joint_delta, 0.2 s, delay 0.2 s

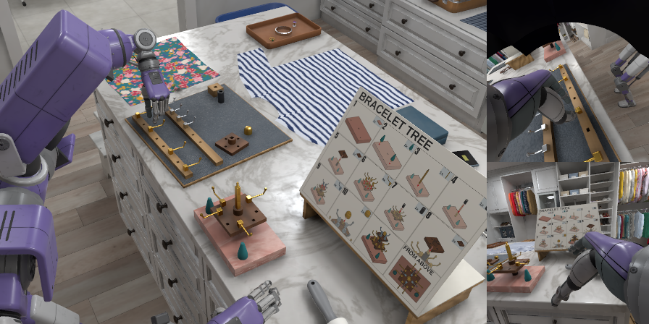R joints 19 65 9 120 -77 34 -172, 474 -220 1041, 20 74 -64, 91 11 41, 96, tips 15 -12 123, 21 106 124, 4 106 125, -13 107 122. L joints 142 99 -116 76 124 -94 -82, 312 523 973, -14 -7 -99, -43 90 -1, 10, tips 15 -29 124, 15 -64 125, 7 -43 74, -10 -41 66. Torso joints 428. Base. Camera 388 -826 1904, 11 76 -64, 99 -15 0

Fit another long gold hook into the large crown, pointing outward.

R500500500500500500500500t500500500i500500500m500500500r500500500 L492511495515494516495501t500500500i500500500m500500500r500500499 B500500500
